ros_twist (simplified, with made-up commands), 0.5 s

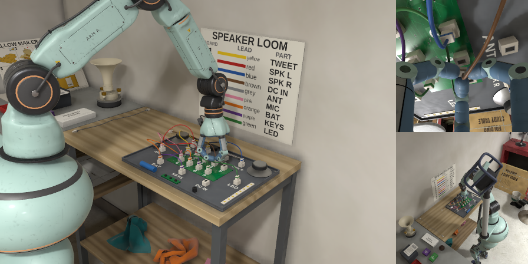R 460 -210 31, -5 -15 -99, 66 -74 8, 6, tips 0 -12 133, 11 9 134, -7 4 130. Base. Camera -412 -900 603, 69 61 -39, 67 -74 2

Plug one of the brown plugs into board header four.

twist: {linear: {x: 0.006, y: 0.014, z: -0.003}, angular: {x: -0.16, y: 0.07, z: -0.09}}
gripper: {position: 0.000}
thumb: {thumb_x: 0.000, thumb_y: 0.000, thumb_z: 0.000}
index: {index_x: 0.000, index_y: 0.000, index_z: 0.000}
middle: {middle_x: 0.000, middle_y: 0.000, middle_z: 0.000}
cmd_vel: {linear: {x: 0.000, y: 0.000}, angular: {z: 0.000}}
